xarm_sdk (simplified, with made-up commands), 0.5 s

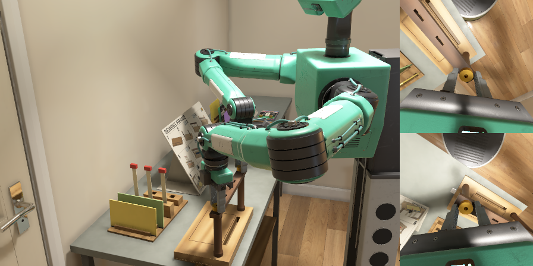R 352 12 200, 0 1 -100, -40 92 1, 36. L 433 267 201, -1 0 -100, -44 90 1, 36. Base. Camera 424 1290 802, 5 -94 -35, -100 -4 -3
right.set_servo_cartesian([352.1, 11.6, 200.2, 179.5, 0.3, -156.3])
right.set_gripper_position(280)
left.set_servo_cartesian([432.6, 267.5, 201.4, 179.7, -0.5, -153.8])
left.set_gripper_position(279)
base.move(0.0, 0.0, 0.0)

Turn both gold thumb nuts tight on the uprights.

right.set_servo_cartesian([352.6, 11.9, 199.9, 180.0, 0.3, -106.0])
right.set_gripper_position(180)
left.set_servo_cartesian([432.7, 268.0, 200.7, 179.5, -0.2, -103.4])
left.set_gripper_position(179)
base.move(0.2, -0.1, 0.0)
